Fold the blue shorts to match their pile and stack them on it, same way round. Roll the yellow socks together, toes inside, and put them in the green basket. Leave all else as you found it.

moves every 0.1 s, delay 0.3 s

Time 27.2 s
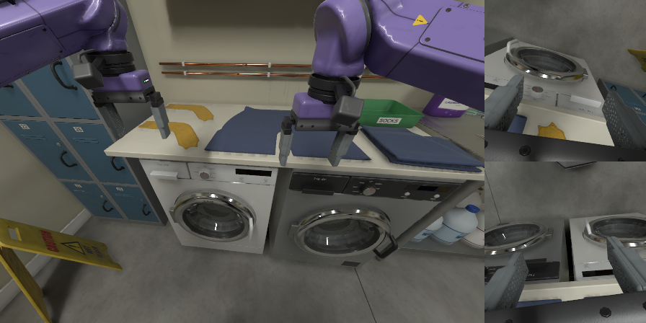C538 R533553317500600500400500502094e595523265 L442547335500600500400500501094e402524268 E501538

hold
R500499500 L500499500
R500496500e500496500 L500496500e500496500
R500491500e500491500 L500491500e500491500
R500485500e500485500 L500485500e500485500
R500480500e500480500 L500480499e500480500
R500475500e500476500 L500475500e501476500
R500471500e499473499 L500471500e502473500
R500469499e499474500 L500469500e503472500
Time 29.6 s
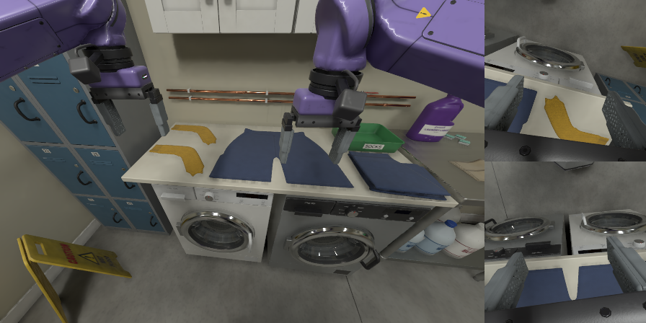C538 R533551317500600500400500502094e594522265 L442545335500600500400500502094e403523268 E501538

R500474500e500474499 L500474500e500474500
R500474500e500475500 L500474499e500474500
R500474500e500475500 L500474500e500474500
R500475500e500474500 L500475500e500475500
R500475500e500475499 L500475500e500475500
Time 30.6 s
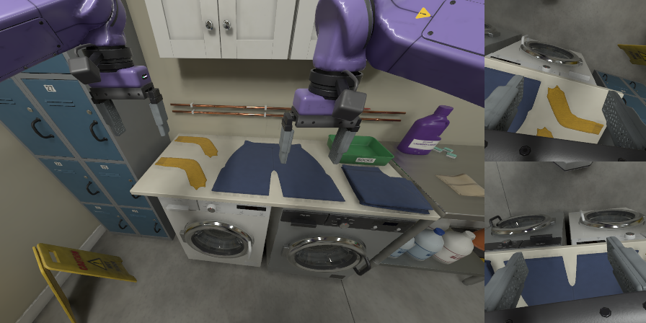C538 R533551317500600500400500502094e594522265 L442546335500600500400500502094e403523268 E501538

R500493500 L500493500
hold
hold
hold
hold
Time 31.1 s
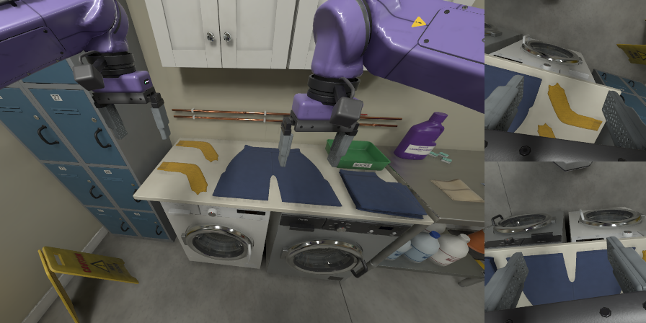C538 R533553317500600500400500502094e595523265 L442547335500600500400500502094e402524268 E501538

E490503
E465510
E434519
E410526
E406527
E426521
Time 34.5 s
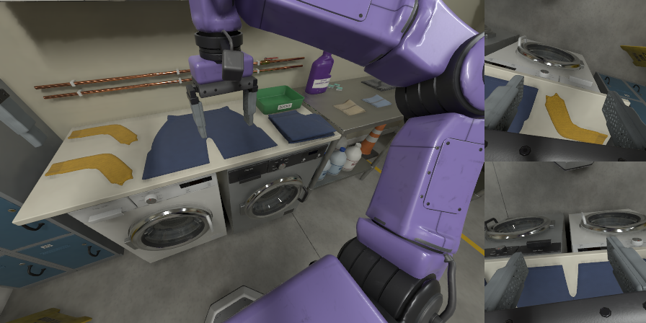C546 R491550324500600500409500457094e569520305 L401544300500600500410500457094e394521223 E474546

R502509514504519502500 L503510504500513499500
R502510517505522502500 L504512505500515499500
R501510517505522503500 L503513505500515499500
R502510516505522503500 L503512505500515500500
R502510516505522504500 L504512505500516500500
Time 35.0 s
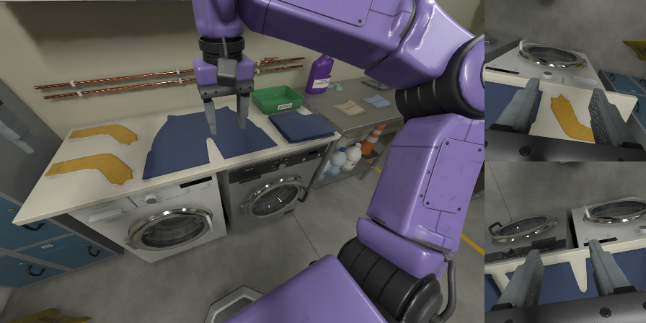C546 R491552328499600503404500472055e570521306 L401547301500600500406500467060e393523224 E474546

R502510516505522504500 L505511505500516499500e492511507
R502510517505522504500 L504512505500515499500
R502510517505522504500 L503512505500515499500
R502510516505522505500 L503512505500515499500
R502510516504522505500 L504512505500516499500
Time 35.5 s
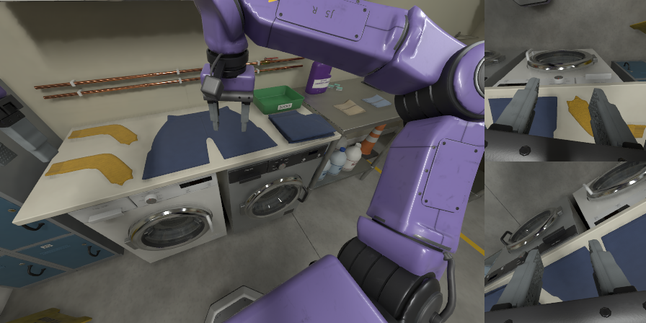C546 R492557336496599513401495509055e573524308 L403552304501600500400501493060e389528227 E474546

R502509516504522506500 L505512505500515499500
R502509516504522506500 L504512505500515500500
R502509517505522506500 L503512505500515500500
R502510516504522507500 L503512504500516500500e493512507
R502510516504521507500 L504512504501515499500
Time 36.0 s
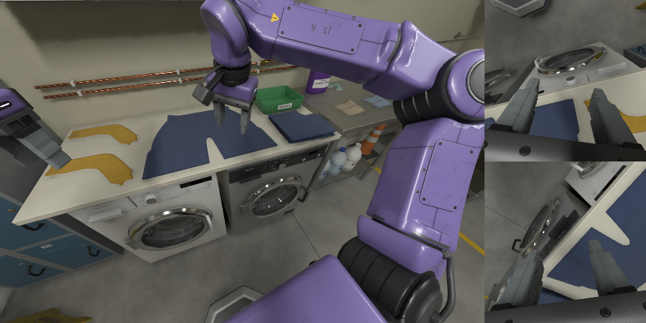C546 R493561343495598521410486541055e575526310 L405558306502600499401503517060e387531229 E474546

R502510516504521508500 L504512505501515499500
R502509517504521508500 L504512505500515499500
R502509517504521508500 L504512505500516499500
R502509517504521508500 L505511505500516499500
R502510516504521509500 L504512505501515499500
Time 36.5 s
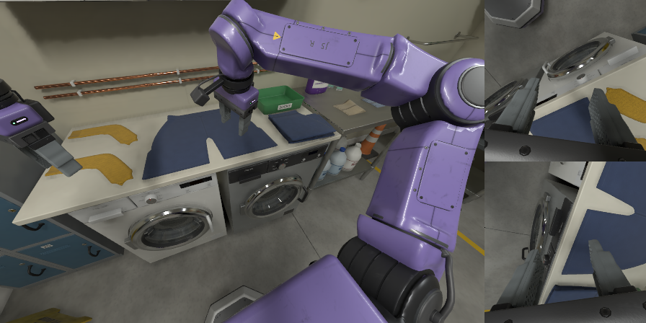C546 R494566350493595529431474567055e578530312 L407563308503600499408503539060e384536232 E474546

R502509516504521510500 L504512505501515499500
R502509516503521510500 L504512505501515499500
R502509516503520510500 L504512505500515500500e497513508
R502509516503520510500 L504512505500515500500
R502510516503520510500 L503512505500515500500
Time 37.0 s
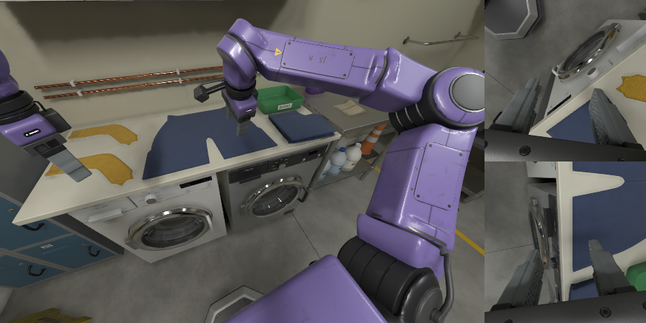C546 R495570358491592537460462584055e580533313 L409569310504600499420504560060e383541235 E474546

R502509516503520511500 L504511505501515499500
R502509516503520511500 L504512505501516499500
R502509516504520512500 L504512505501516499500
R502510516503519512500 L504512505501516499500
R502510516503519513500 L504512505501515499500
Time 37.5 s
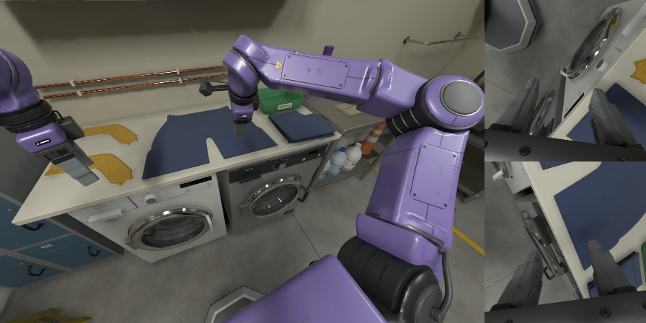C546 R496573364490589544491455589055e581536315 L410573312504600498435504576060e382544238 E474546

R502509516503519513500 L504512505501515499500
R502509516503519513500 L504512505500515499500e498514508
R502508516503519513500 L504511505501515499500
R502509516502518513500 L503512505501515499500
R502509516502518514500 L503512505501515499500
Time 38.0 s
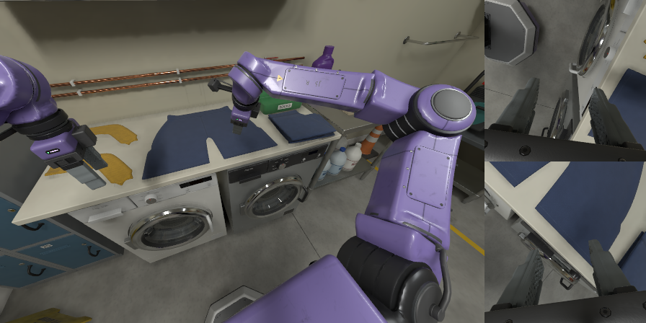C546 R497578372487584552530453583055e583540317 L412579315506600499457504590060e381550241 E474546

R502509516502518514500 L504512504501515499500
R502509516503518515500 L504512505501515500500
R502509516502517515500 L504512505501515500500
R502509516502517515500 L504512505501515500500
R502509516502517515500 L504511505501516499500e500515506
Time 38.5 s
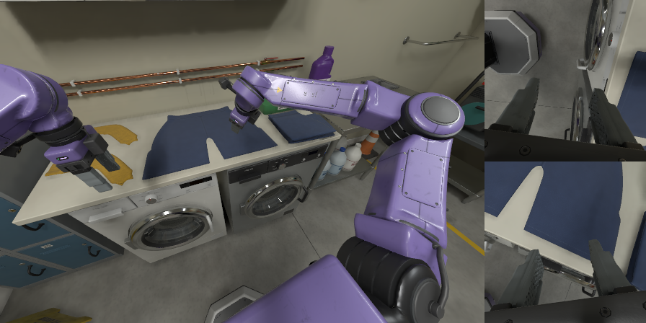C546 R498582379486580558558459570055e584544318 L414584317507600498477503597060e380555244 E474546

R502509516502517515500 L504512505501516499500e501516508
R502509516502517516500 L504512505501516499500
R502509516502516516500 L504512505501515499500
R502509516502516517500 L503512505501515499500
R502508515502515516500 L503511504501514499500
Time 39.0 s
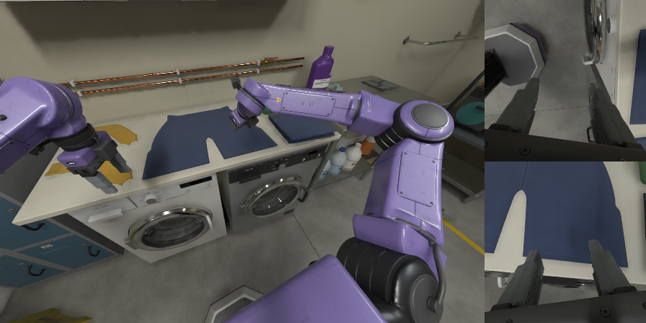C546 R499586386484574565582473550055e585548320 L415589319507600498502502600060e380561247 E474546

R501507513502513514500 L503510503501512499500
R501506510501510511500 L503507503501509500500
R501503506 L502504502500506500500
L501502501500503500500
hold
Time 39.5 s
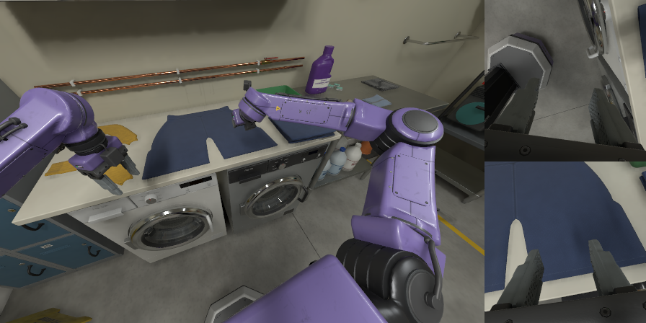C546 R499590393483568571596496526055e586554322 L417595321508600498525500597060e381566249 E474546

hold
hold
B500500497
B500500489
B500500477
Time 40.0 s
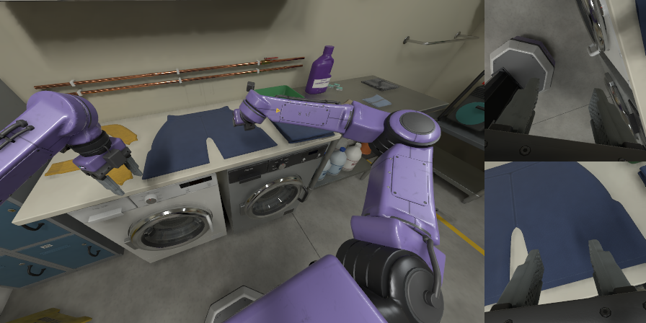C546 R500590395483567572597500523055e586554322 L417595321508600497529500596060e381567250 E474546

R502500500 B500500464
L502499501 B500500452
R503500500500501501500 B500500442
B500500434
L501500500 B500500427
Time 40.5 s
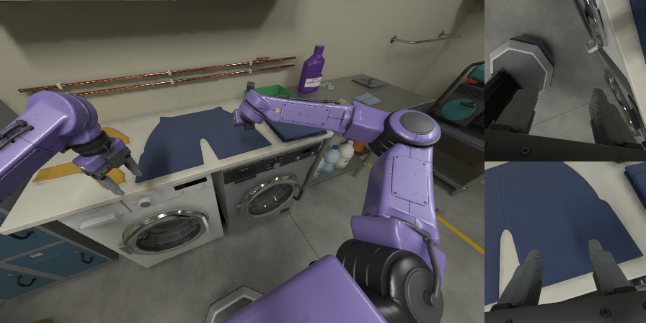C546 R500590395483567572597500523055e589554320 L417596321508600497529500596060e382567252 E474546

R501500500 L501500500 B500500421
B500500418
B500500417
B500500417
B500500420
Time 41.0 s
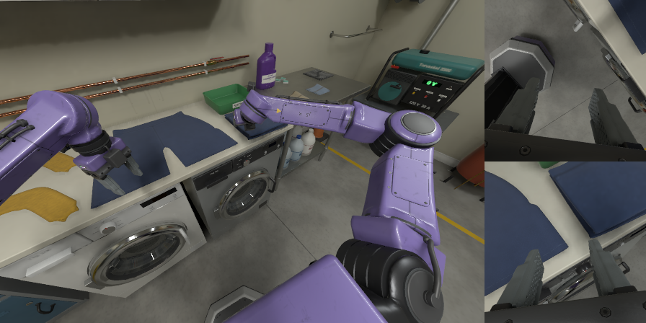C546 R500590394483567572597500522055e587554322 L418595322508600497529500596060e382567250 E474546

B500500425
B500500431
B500500439
B500500449
R499500499 L499500499 B500500460
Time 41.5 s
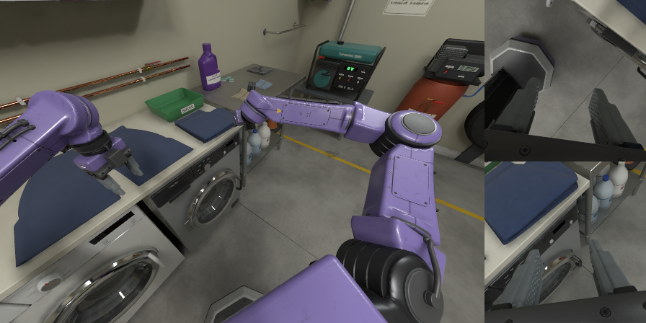C546 R500591395483567572597501522055e589554319 L418595322508600497529500596060e382567253 E474546

R498500499 B500500472
L498500499 B500500485
R497499500 L498500499 B502500495
B509500500
B520500501
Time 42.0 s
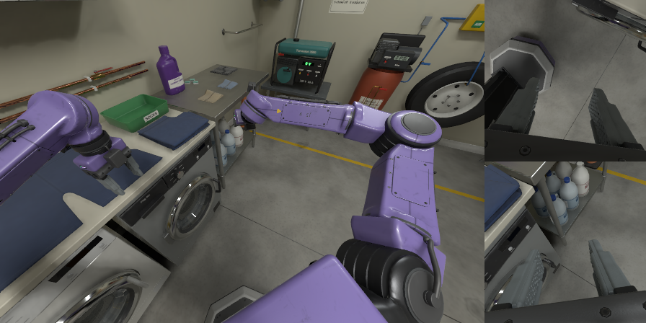C546 R500591394483567572597501523055e587554321 L418595322508600497529500596060e381567250 E474546

R499502502 B531500501
B542500501
R499503503500499499500 B550500501
B558500501
B564500501
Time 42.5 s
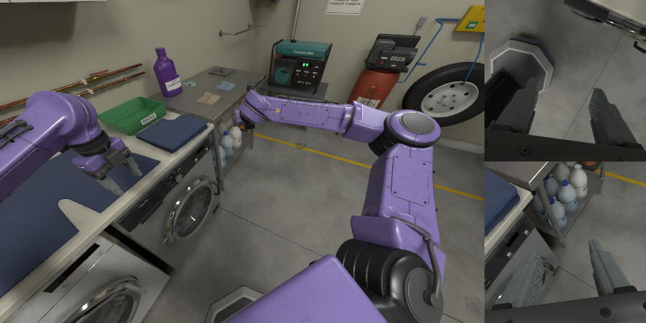C546 R500590395483567572597500522055e586554323 L417595322508600498529500596060e381567251 E474546

B569500501
B572500501
B573500501
B573500501
B570500501
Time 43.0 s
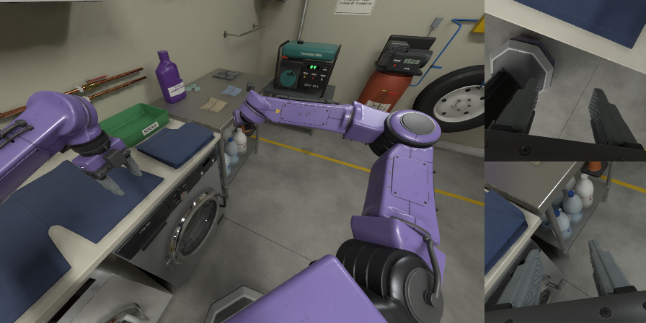C546 R500590394483567572597500523055e585554325 L417595322508600498529500596060e380567253 E474546

B566500501
B561500501
B554500501
B546500500
B536500500
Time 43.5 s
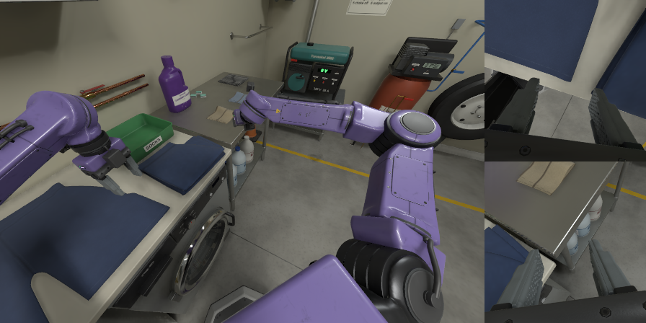C546 R500591394483567572597500523055e587554321 L417596321508600497529500596060e381567249 E474546

B526500500
B514500500
hold
hold
hold
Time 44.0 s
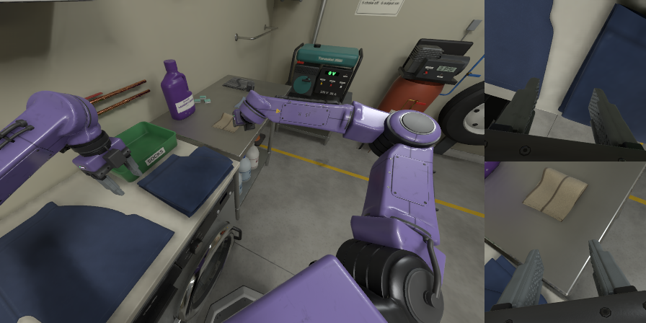C546 R500591394483567572597500523055e586554321 L417596321508600497529500596060e381567249 E474546

hold
hold
hold
hold
hold
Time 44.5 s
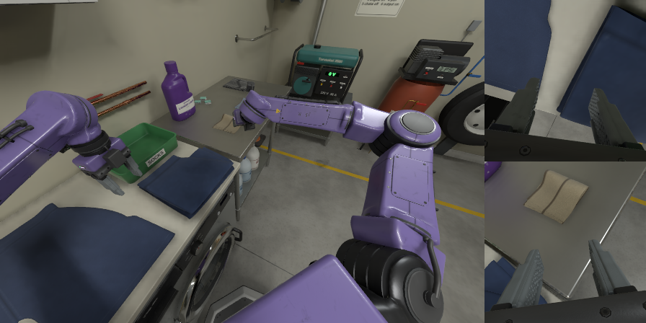C546 R500590395483567572597500523055e586554322 L417595322508600498529500596060e381567250 E474546

B500500501
B500500506
B500500514
B500500523
L499500499 B500500531
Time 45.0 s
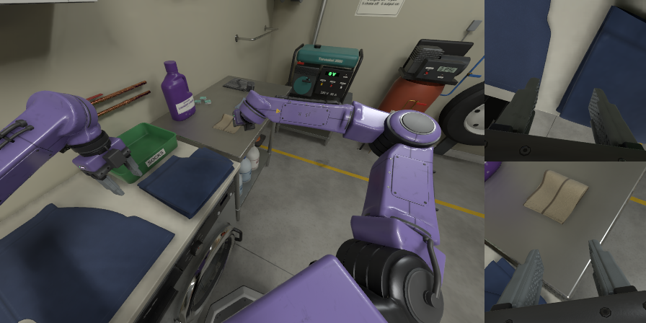C546 R500590394483567572597500523055e586554322 L417595321508600497529500596060e381567249 E474546

R498500499 B500500539
R498500500 L499500499 B500500546
B500500553
L499500499 B500500559
B500500565
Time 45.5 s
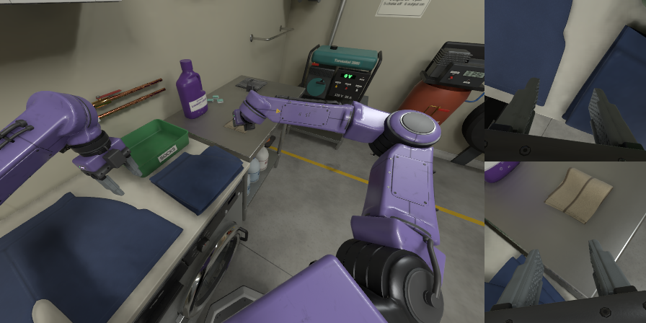C546 R500591394483567572597500523055e584554323 L417595321508600497529500596060e381567247 E474546

R499499499 L499500499 B500500570
B500500575
B500500580
R499500500 B500500584
B500500586
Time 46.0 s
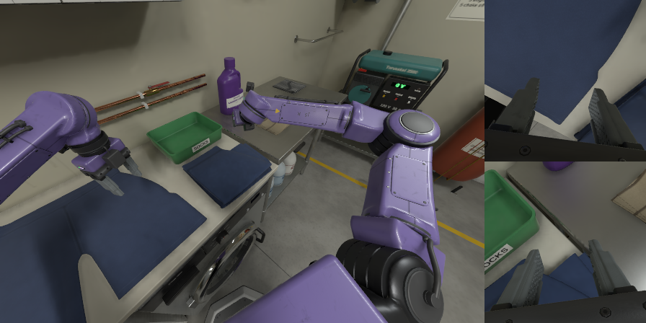C546 R499591394483567572597500523055e583554324 L417595321508600497529500596060e380567246 E474546

B500500588
B500500589
B500500590
B500500590
B500500589
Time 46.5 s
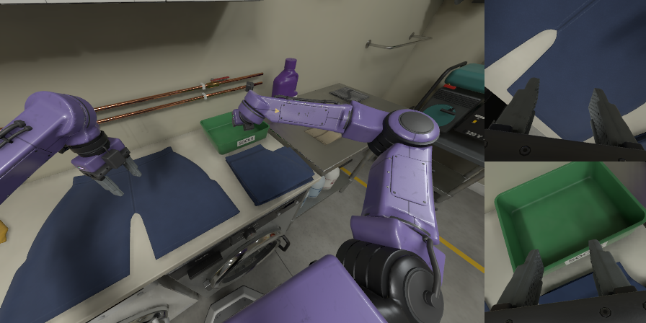C546 R499591395483567572597500523055e582554324 L417595321508600497529500596060e380567245 E474546

B500500587
B500500585
B500500582
B500500578
B500500572
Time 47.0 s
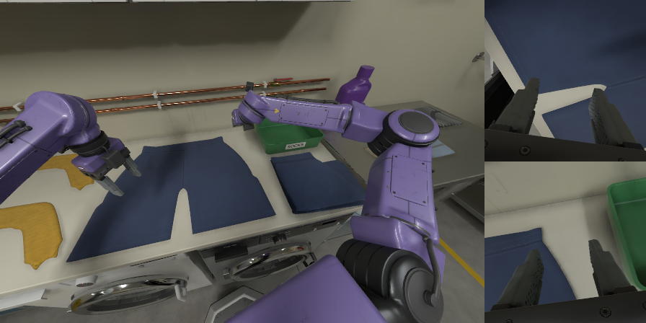C546 R499591395483567572597500523055e586554322 L417596321508600497529500596060e381567249 E474546

B500500567
B500500562
R501500499 B500500556
B500500549
B500500541
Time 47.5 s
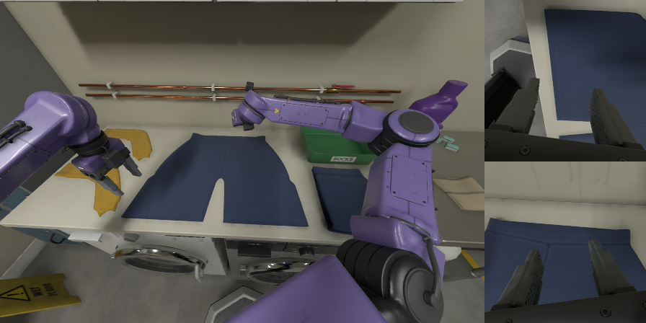C546 R499591395483567572597500523055e584554324 L417595321508600497529500596060e380567247 E474546

R502500500 L501500501 B500500534
B500500526
B500500518
R502500501 L501500501 B500500510
hold
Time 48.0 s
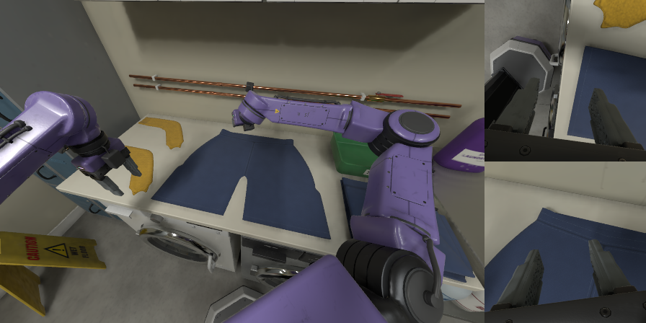C546 R499591394483567572597500523055e585554323 L417595321508600497529500596060e381567248 E474546

hold
L501499500
hold
hold
hold
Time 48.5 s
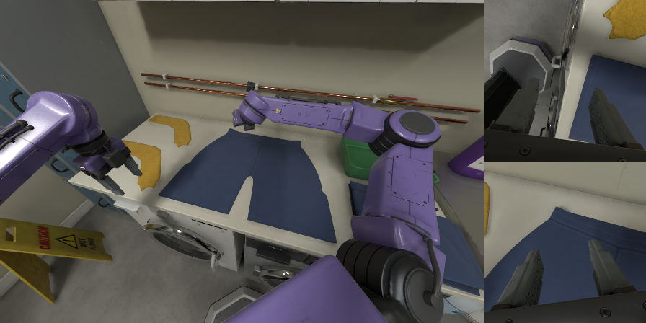C546 R500591395483567572597500523055e586554322 L417596322508600497529500596060e381567250 E474546

R498504508 L502503505
R495510518 L504506510
R490517531 L507510518
R487523540 L509513524
R485525545 L511515527500499500500
R485526547 L511515527
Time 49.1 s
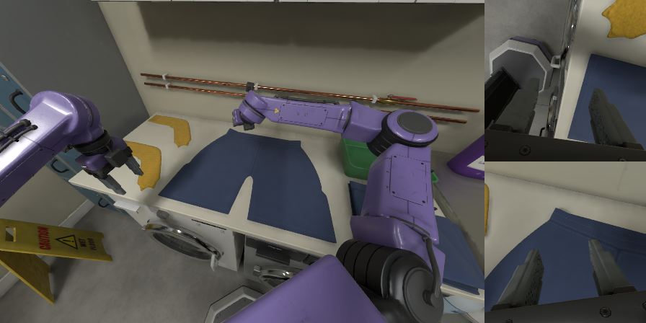C546 R499592398483567572597500523055e583555324 L418596324508600497529500596060e383567252 E474546

R485525547 L511515527
R485526546 L510516526e520513521
R486529541 L509524524
R488534536 L507534521
R490537531 L506544518
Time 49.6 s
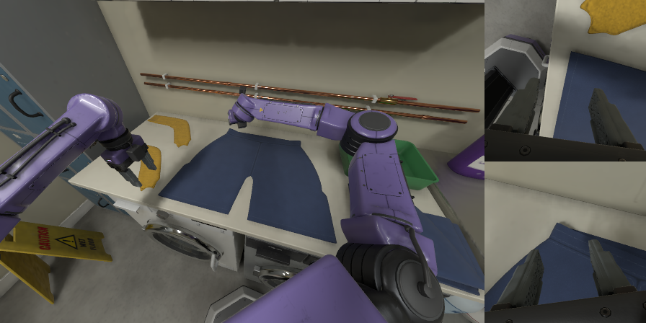C546 R493603416483568572597500523055e571559329 L422602334508600497528501596060e389570260 E474546

R491538528 L505548516e512529508
R493533523 L504544512
R495526517 L503534509
R497514510 L501519505
L501508502
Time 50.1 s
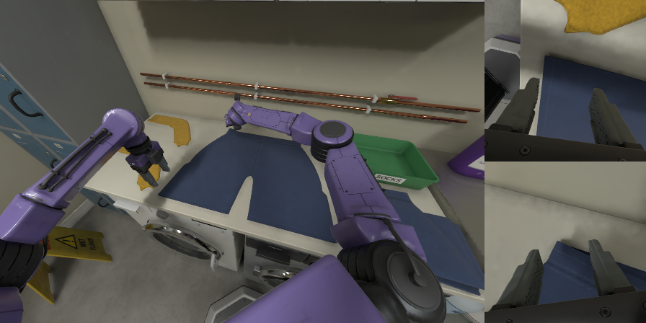C546 R488619433483567572597500523055e553570334 L426620344508600497528501596060e398581267 E474546

R500500500
hold
hold
R500504500500499500500 L500503500
R500507500 L501507500500499500500
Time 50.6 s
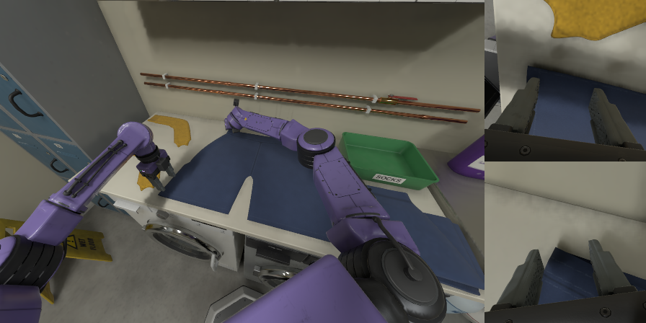C546 R487624437483567572597500523055e550573334 L427627346508600497528500596060e399584268 E474546

R500511499 L502510499
R500511499 L502511500
R500511499 L502511500
R500510499500500501500 L501511500
R500508500 L501507499
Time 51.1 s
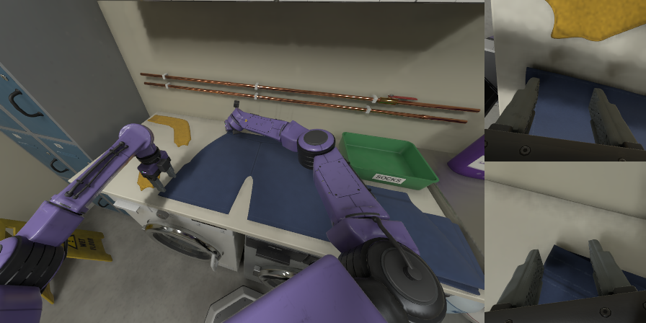C546 R487626437482567572597500524055e550574334 L427629346508600498527500596060e399585267 E474546

hold
R500501500
hold
hold
R500502500 L500502501
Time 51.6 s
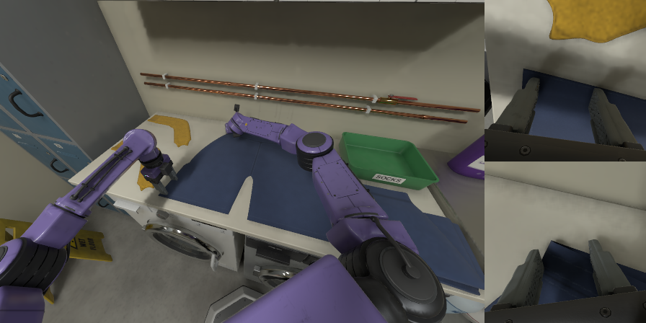C546 R487630437482567572597501524055e549576334 L427632346508600498527500596060e399586267 E474546

R500503500 L500503500
hold
L500502500
hold
R500503500
hold
R500503500499500500497 L500502501500500499497
hold
R500503500499500500497
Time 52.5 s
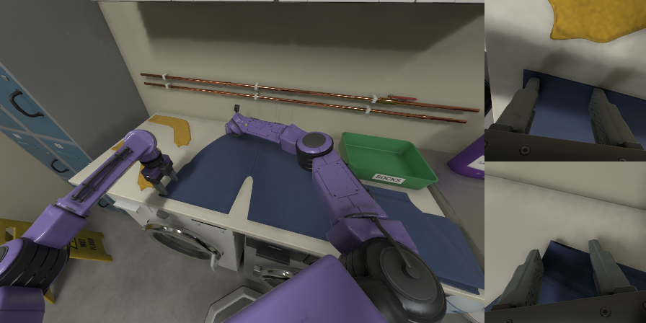C546 R487630437482566572597500524055e549576334 L427633346508600498528500596060e399586267 E474546

L500502501500500500497
R500503501500500500497
L500502501500500500497
R500503501500500500497
L500502501500500500497
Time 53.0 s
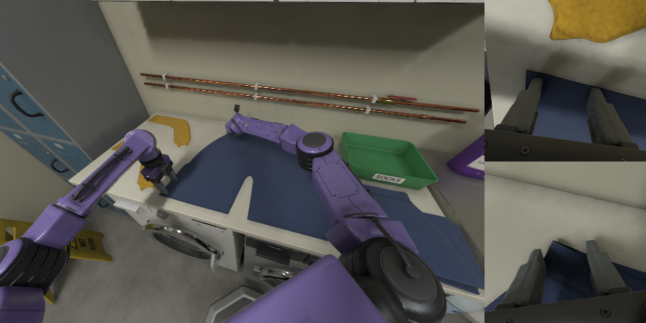C546 R487630437482567572597501524047e550576334 L427633346508600497528500596054e399586268 E474546

R500503501499500499497
L500502501500500500497
R500503501499500500497
L500502501500499499497
R500503501500500500497
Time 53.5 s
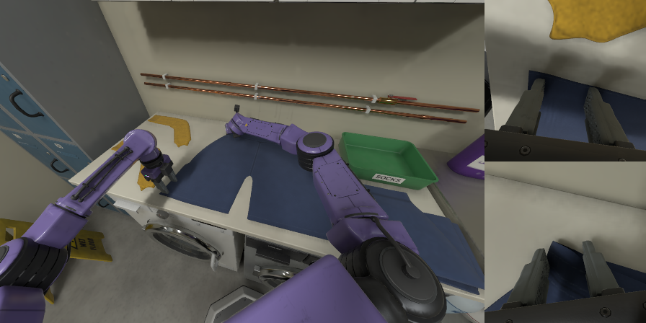C546 R487630437482567572597500524041e549576334 L427633346508600497528500596045e399586268 E474546

L500502501500500500497
R500503501500500500497 L499502501500500500500
L499502501500500500497
R500503501499500500497
L500502500500500500497
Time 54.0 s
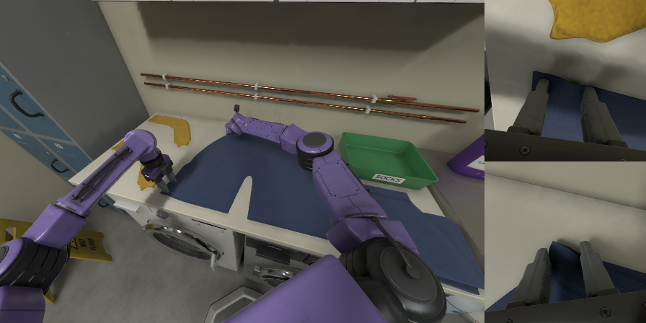C546 R487630437482566572597500524033e550576334 L428633346508600497528500596040e399586268 E474546

R500503501499500500497
R500503501500500500500 L500502501500500500497
R500503501500500500497
L499502501500500500497
R500503502500500499497
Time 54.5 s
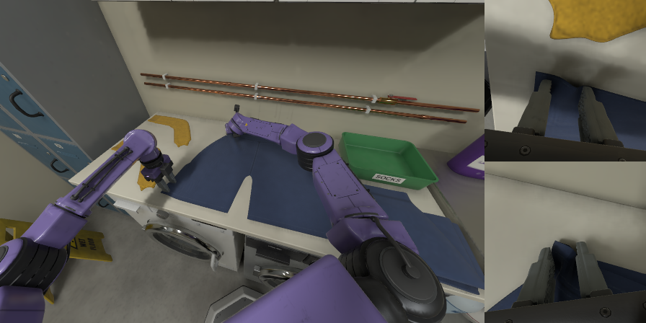C546 R487630437481567572597501524028e550576334 L427633346508600497528500596034e399586267 E474546

L499502500500500500497
R500503502499500500497
L500503501500499500497
R500503501499500500497
L500502501500500500497
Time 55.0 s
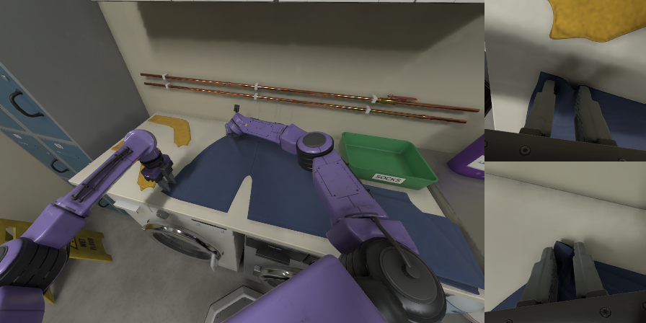C546 R487630437482566572597500525020e550576334 L427633346508600498528500596026e399586267 E474546

R501503501500500499497 L499502500
L499502500500500500497
R501503501500501500497 Le501505500
L499503500499500500497
R501503502500500500497
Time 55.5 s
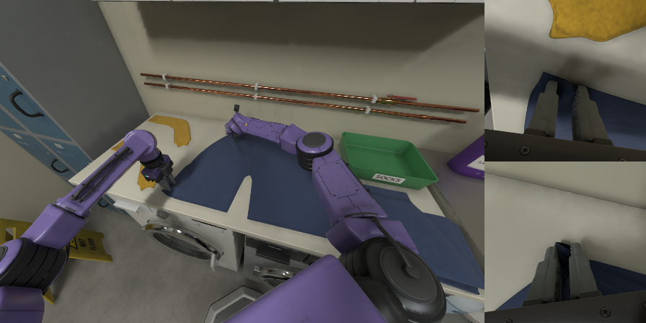C546 R487630437481567572597500525015e550576334 L428633346508600498528499596019e398586267 E474546

L499502501499500500497
R501504502500500499497
L499502501500500500497
hold
L498503500500500500497
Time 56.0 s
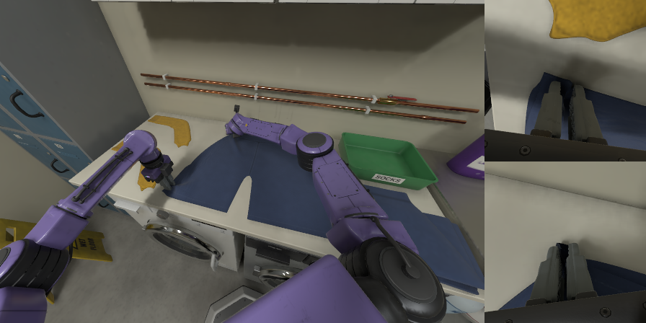C546 R486630437481566572597501525011e550576334 L428633346509600498528500596014e399588267 E474546

hold
hold
hold
hold
L499503500499500501495
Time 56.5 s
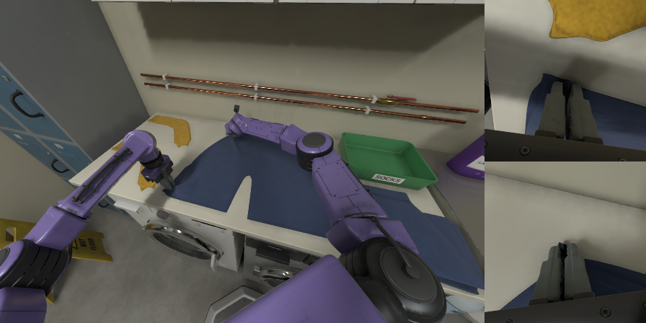C546 R486630437481566572597500525008e549576334 L428633346509600498528499596009e399588267 E474546

L499503500499500501495
hold
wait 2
R502499502499501500500 L500498500
R504494501499502500500 L502490499
R506487501499503501500 L506480498498500500490
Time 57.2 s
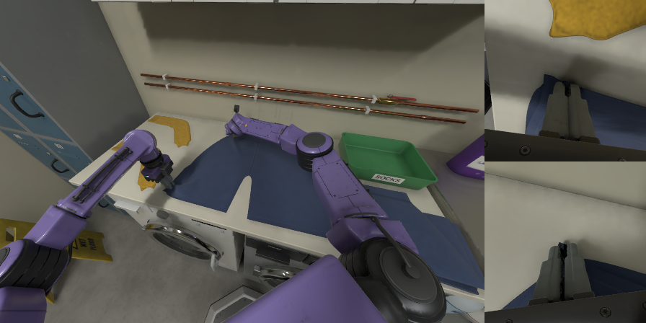C546 R486630437481566572597500525008e549576335 L428632346509600498528499596004e399588267 E474546

R509481499499505503500 L511471496
R513476498500506504500 L516466494e503483505
R515475497500506505500 L519466493
R516477497500506505500 L522467493499500499500
R516479497500507506500 L523469494499500498500
